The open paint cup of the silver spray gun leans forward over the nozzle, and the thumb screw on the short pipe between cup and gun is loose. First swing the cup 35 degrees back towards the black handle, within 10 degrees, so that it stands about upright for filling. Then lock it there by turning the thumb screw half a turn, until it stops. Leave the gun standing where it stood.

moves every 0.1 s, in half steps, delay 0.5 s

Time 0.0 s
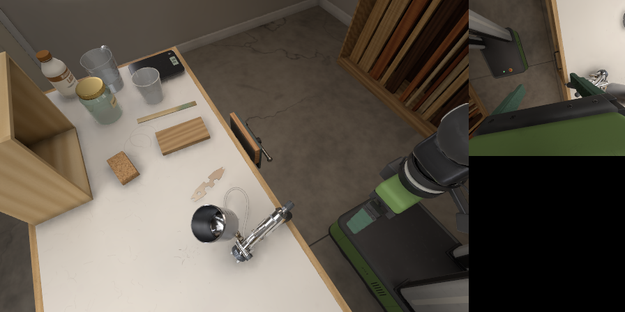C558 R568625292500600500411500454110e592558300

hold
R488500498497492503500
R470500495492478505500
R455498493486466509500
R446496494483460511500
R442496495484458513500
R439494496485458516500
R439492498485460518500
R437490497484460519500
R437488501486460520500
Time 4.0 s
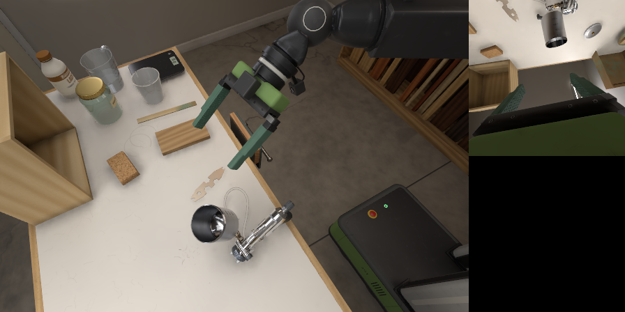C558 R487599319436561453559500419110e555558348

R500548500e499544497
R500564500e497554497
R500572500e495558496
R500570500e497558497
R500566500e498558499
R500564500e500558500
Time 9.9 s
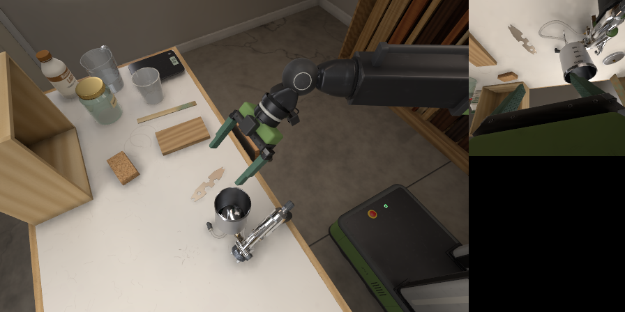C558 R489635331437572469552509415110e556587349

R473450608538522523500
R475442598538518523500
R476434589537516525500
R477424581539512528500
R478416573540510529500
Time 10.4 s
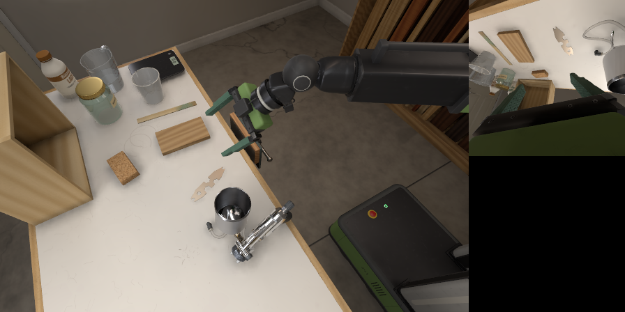C558 R483633354427568500533536413110e557587352

R480412563540506529500
R480408552540502529500
R481408538540496529500
R482408525541492527500
R480412512539488526500
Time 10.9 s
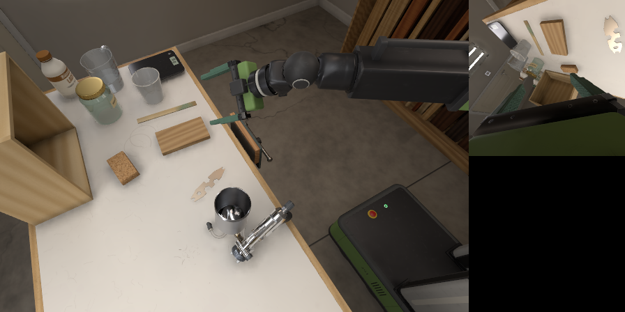C558 R478622374419552526514561422110e558587354

R482416497538484523500
R481426478535476520500
R481434456531468519500
R482442441528464517500
R486446432523462518500
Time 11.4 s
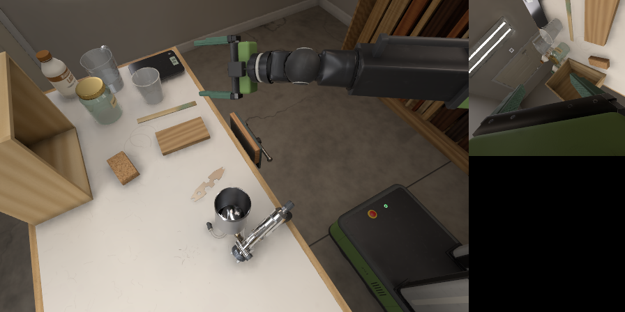C558 R474605384411526537500582443110e559587356

R491448430523462518500
R498450428523460518500
R504452429525460518500
R509456426523462518500
R514462424523462518500
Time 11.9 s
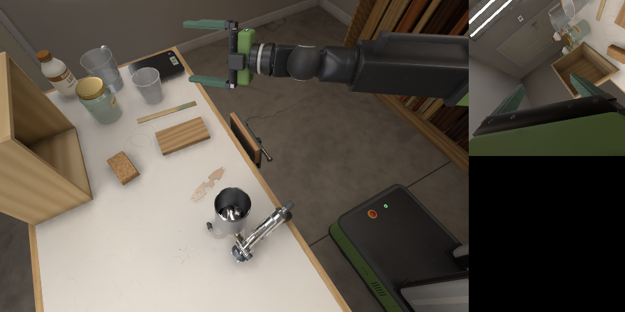C558 R470591379403505525495593463110e560587359

R520468422523462518500
R527474420522460515500
R532480418522458515500
R537486420523458513500
R543490422523458513500
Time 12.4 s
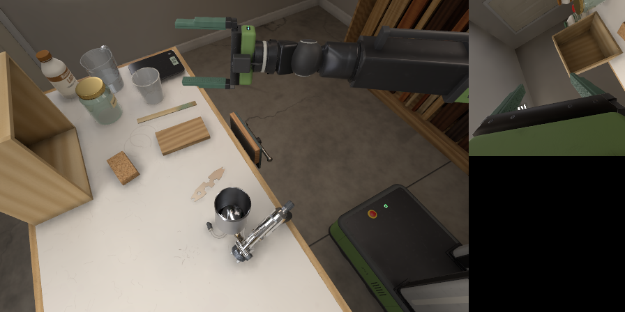C558 R469581364400491498492597478110e561587361

R549496425521458512500
R555502425522458511500
R561508425522456511500
R566514429522456509500
R569518432521456508500
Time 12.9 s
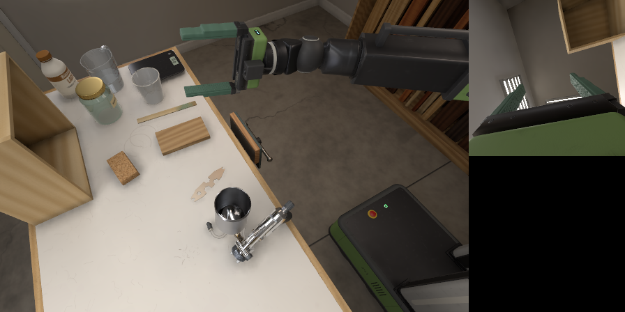C558 R475576348406484469486599491110e562587364

R573522438519456505500
R578526442519456505500
R584528449519456505500
R588532455520456504500
R588534461518456503500
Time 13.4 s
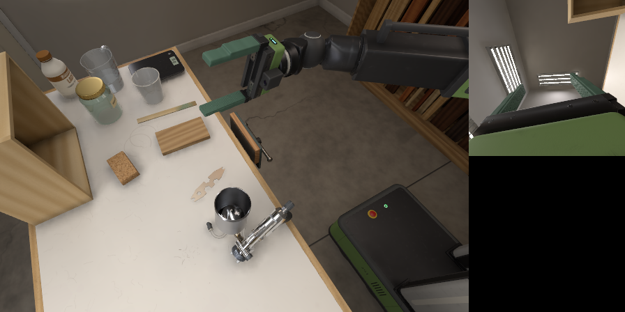C558 R486576332421484440480598501110e563587367

R564526473513468501500
R536516486
hold
hold
hold
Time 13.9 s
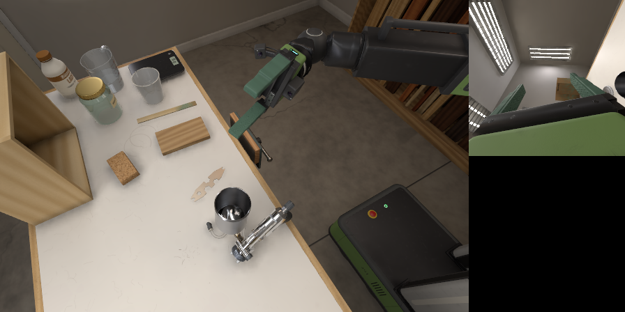C558 R503581320443492418474596508110e565587370

hold
R500502500
R500508500e497508501
R500518500e497518501
R500528500e497530501
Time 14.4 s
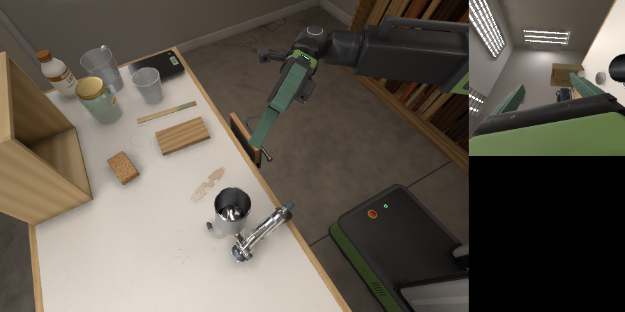C558 R511585317455497411473596510110e565587371

R500540500e497540501
R500550500e497548501
R500560500e497556501
R500568500e497558501
R499572502e497558501
R499570502e497558501
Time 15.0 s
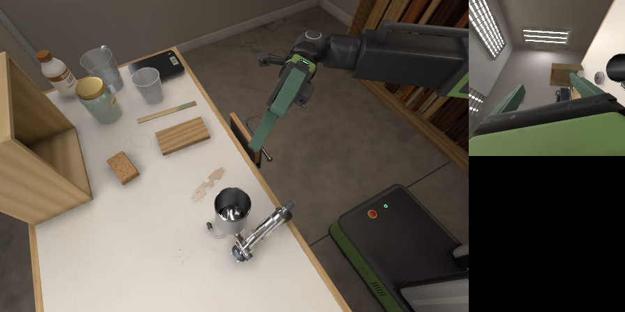C558 R511588317455496411473596510110e565589371

R499568502e497558501
R500566500e497558501
R500564500e498558499
R500564500e498558499
R500564500e498558499
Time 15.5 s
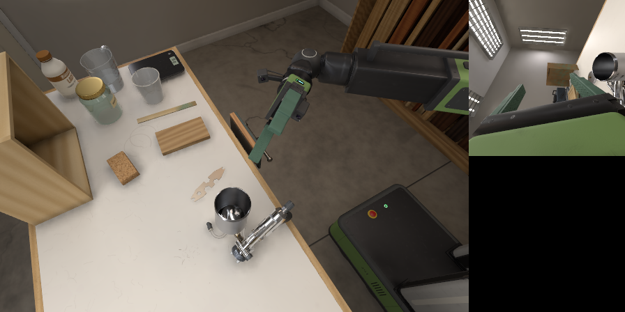C558 R511600317455498411473596511110e565601371

R500564500e497558501
R500564500e497558501
R500564500e497558501
R500564500e497558501
R500562500e497558501
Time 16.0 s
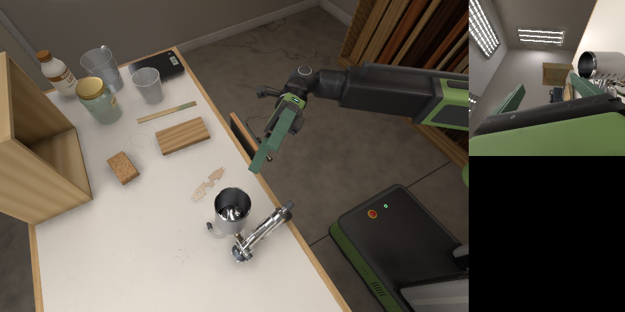C558 R511613317455498411473596511110e565613371

R500564500e497558501
R500564500e497558501
R500566500e497558501
R500564500e497558501
R500564500e497558501
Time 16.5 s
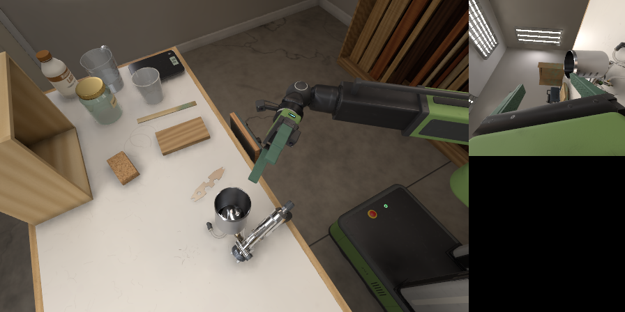C558 R511626317455498411473596511110e565626371

R500564500e497558501
R500564500e497558501
R500562500e497558501
R500558500e497558501
R500552500e497558501
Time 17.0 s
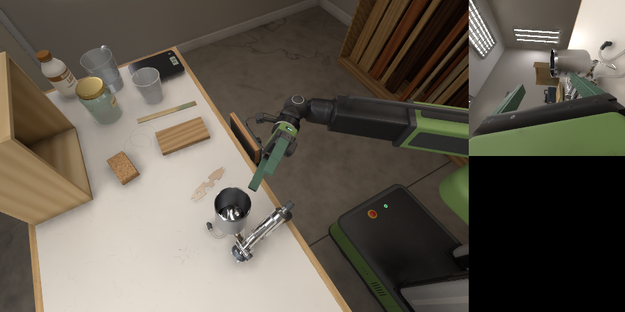C558 R511638317455498411474596511110e565638371

R500544500e497552501
R499532502e497536501
R499518502e497520501
hold
hold
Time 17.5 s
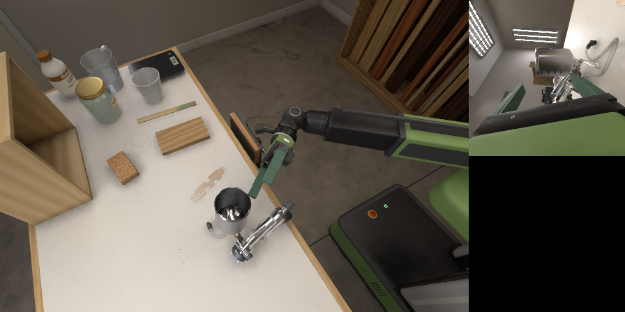C558 R511650317455498411473596511110e565651371

hold
hold
hold
hold
hold
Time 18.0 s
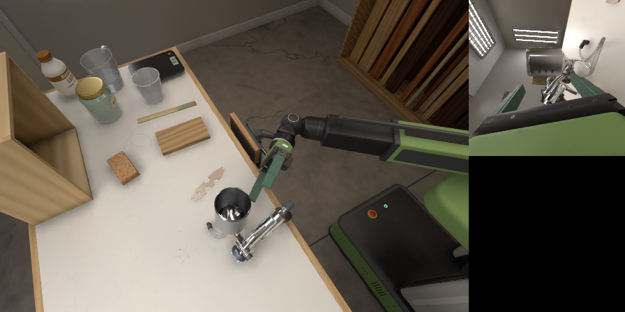C558 R511655317455496411473596510110e565658371

hold
R498502473502500501500
R497504447
R495506425503500499500
R492506422
R484500421500500500500
R476494424497500501500
R471494437
R471494454
R472498472
R479500481500500500500
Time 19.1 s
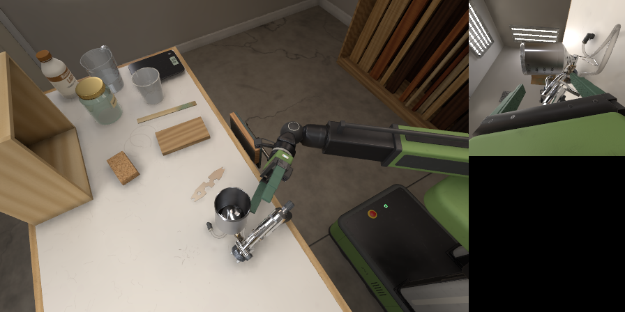C558 R510656307455497411473596511110e564658362

R487506489503500499500
R493510495505500498500
R499514502505500498500
R504516506506500496500
R504522506508500497500
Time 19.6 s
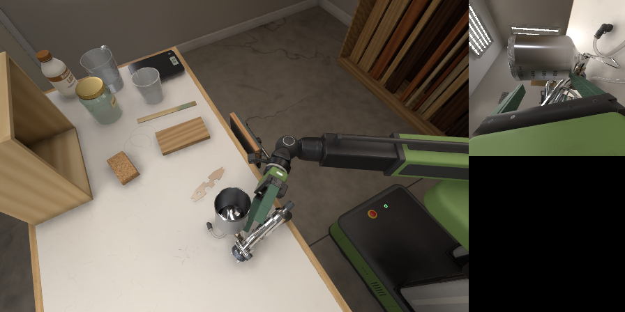C558 R504655295455496411472596510110e559658352

R503526503508500495500
R498526499508500495500
R494524498508500495500
R491522496508500497500
R491520496508500497500
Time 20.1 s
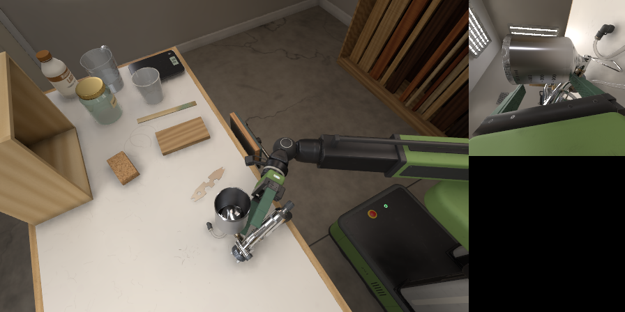C558 R503656294456498410473596511109e558658351

R491518495508500497500
R495516496
R502512507
R512508524503500499471
R522506560505496504500
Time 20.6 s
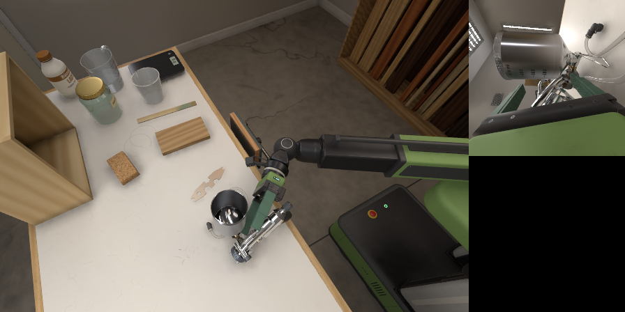C558 R504661294456504410476596516110e558658351

R529504591506492511460
R525504585512488520500
R515506560515484527500
R510506534517482534500
R507506522518480537500
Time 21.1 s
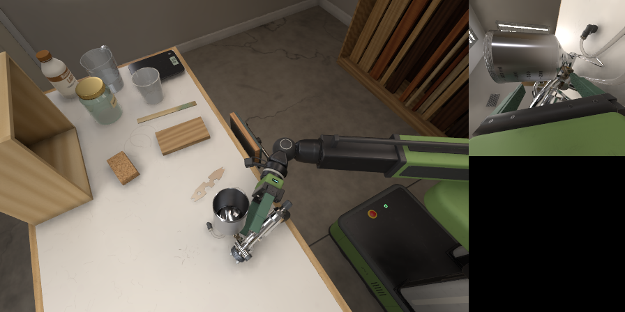C558 R503663294456508411477595519108e558658352

R505508521519482540500
R505510521519482540500
R505512521519482540500
R504516523518482537500
R503518525518482537500
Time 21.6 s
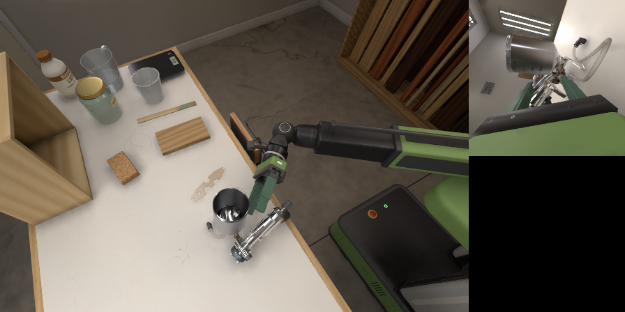C558 R508664308462509408462589524068e558658365

R503518525518482537500
R503516514517482539500
R506514502514480540500
R505512493514480540500
R504512491514482542500
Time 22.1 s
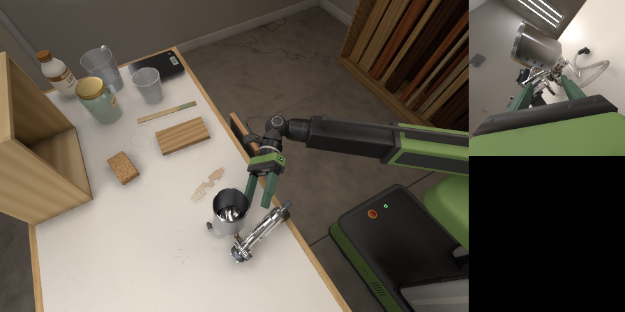C558 R509666312471512405436571528068e552658370

R503514493514482542500
R503514493514482542500
R502516494513482539500
R500518494513482539500
R500518496514482540500
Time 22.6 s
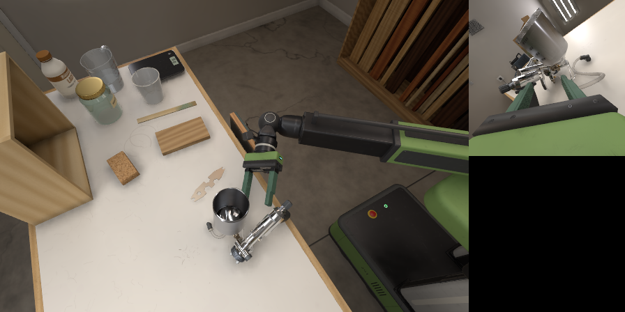C558 R510669315480517403415547526068e547658374

R500520496514482540500
R497520497513482539500
R497520497511482537500
R496514499509488527500
hold
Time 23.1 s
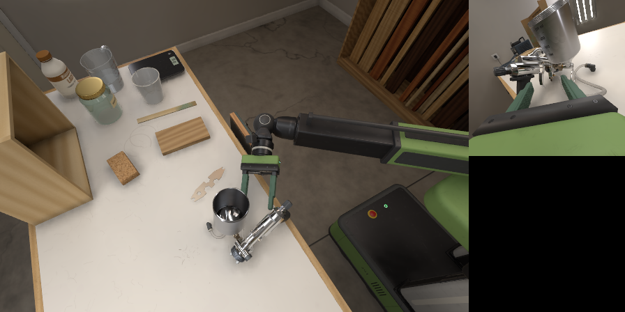C558 R510672313487521403403518517068e543658373

hold
hold
hold
hold
R500500500500498500500
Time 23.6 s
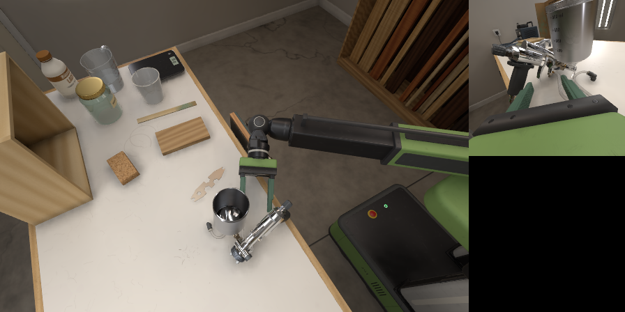C558 R510676312492527404401490505068e539658372

hold
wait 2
R494502466501496503500
R487504433502494505500
R487506418502494505500
R492508428504496501500
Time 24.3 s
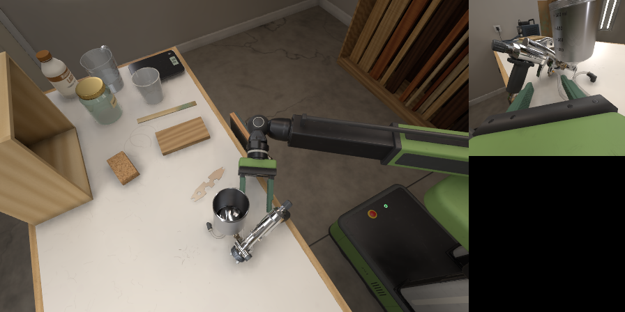C558 R509676312493528404401488504068e539658371

R498510454503502493500
R501512475505506482500
R503510486503508475500
R504508491502508473500
R501504492501506481500
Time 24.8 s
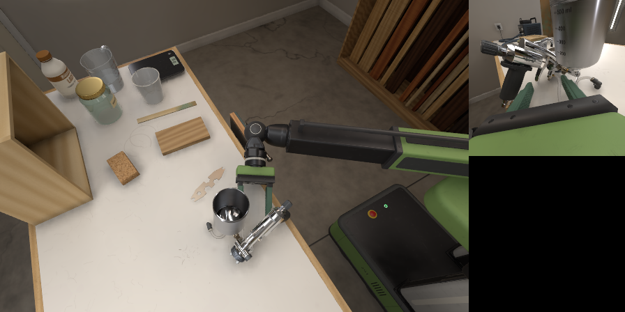C558 R508677304495528404401486501068e536658364

R499502491500504489522
R498500493500500496500
R497500497501498498500
R498496499498496499500
R499496502499494502500
